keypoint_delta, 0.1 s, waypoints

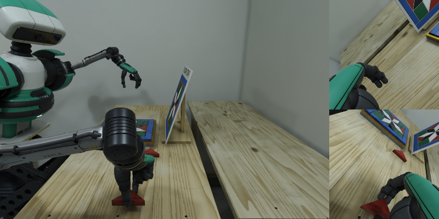R -79 318 408, 1 100 1, 3 -1 100, 27, tips 15 25 124, 24 67 125, 6 67 125, -10 40 59, -21 41 54. L -199 201 1216, 0 100 0, -98 0 18, 60, tips 15 -9 124, 24 -84 125, 7 -85 126, -10 -40 66, -21 -39 59. Base. Camera 1155, 0 27 96, 100 0 0

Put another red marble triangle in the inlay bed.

R488479557499500513498500484t500509498i498495499m500495499r500500499l500500498 L500500501504500498495500499t500500500i500500500m500500500r500500500l500500499 B500501500
